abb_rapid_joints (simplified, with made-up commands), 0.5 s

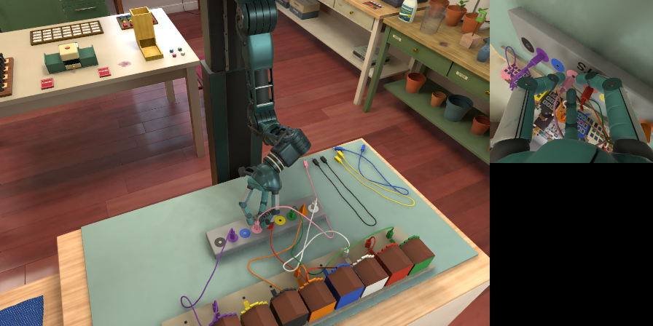R joints 4 8 112 -61 -88 -88, 500 -177 909, 49 -39 -78, 25 92 -30, 22, tips 0 -20 152, 15 9 151, -18 10 152. Torso joints 664. Base. Camera 1028 -443 1708, -66 28 -70, 39 92 0
MoveAbsJ [3.8,8.1,112.2,-61.0,-88.2,-87.9], v10, fine, tool0;
g_MoveTo 22.3;
Set_thumb [0.0,-20.4,152.3];
Set_index [14.8,8.5,151.3];
Set_middle [-18.1,10.4,152.3];
Set_torso [664.3];
Set_base [0.0,0.0,0.0];

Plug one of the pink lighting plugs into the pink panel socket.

MoveAbsJ [3.7,8.1,112.7,-61.0,-88.7,-88.7], v10, fine, tool0;
g_MoveTo 34.8;
Set_thumb [0.0,-20.4,152.4];
Set_index [31.1,18.0,156.2];
Set_middle [-18.4,10.6,152.4];
